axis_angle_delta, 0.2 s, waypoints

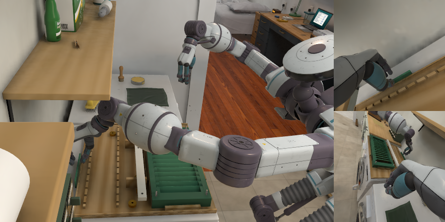R 554 -400 191, 0 -1 -100, 57 82 -1, 0, tips 22 51 153, 34 64 155, 9 63 154. L 1021 54 69, 8 1 -100, -100 0 -8, 16, tips 22 -40 153, 29 -77 155, 6 -77 155. Base. Camera 873 1059 825, -14 -87 -48, -99 12 7

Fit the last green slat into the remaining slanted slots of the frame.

right gripper: 0.0; thumb: 0.0 0.2 0.0; index: -0.1 -0.2 -0.1; middle: 0.1 0.0 0.0
left position: 0.0 0.0 -0.2; gripper: 1.6; thumb: 0.0 0.1 0.0; index: 0.0 0.0 0.0; middle: 0.0 0.0 0.0
base: 0.0 0.0 0.0
